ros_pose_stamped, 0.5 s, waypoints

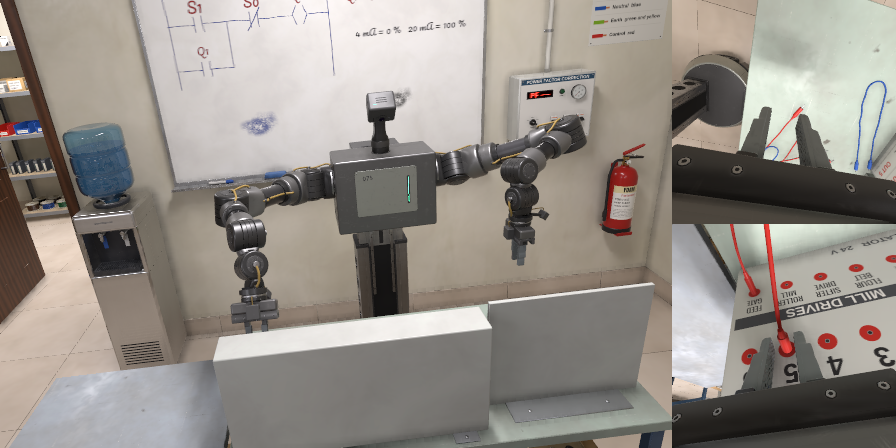R 728 -433 230, 49 -1 -87, 1 100 0, 24. L 400 360 212, 0 0 -100, 100 0 0, 30. Base. Camera 1724 -261 960, -92 4 -39, 8 99 -9
right_pose: {position: {x: 0.7275, y: -0.4328, z: 0.2302}, orientation: {x: 0.006, y: 0.967, z: -0.003, w: 0.254}}
right_gripper: {position: 0.0238}
left_pose: {position: {x: 0.4002, y: 0.3599, z: 0.2123}, orientation: {x: -0.707, y: -0.707, z: 0.000, w: 0.001}}
left_gripper: {position: 0.0299}
base: {forward: 0.0000, left: 0.0000, turn_left: 0.000}

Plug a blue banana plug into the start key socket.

right_pose: {position: {x: 0.6561, y: -0.4132, z: 0.2658}, orientation: {x: -0.138, y: 0.962, z: 0.032, w: 0.236}}
left_pose: {position: {x: 0.4677, y: 0.3097, z: 0.1778}, orientation: {x: -0.680, y: -0.727, z: 0.065, w: -0.072}}
left_gripper: {position: 0.0269}
base: {forward: 0.0001, left: 0.0000, turn_left: 0.000}
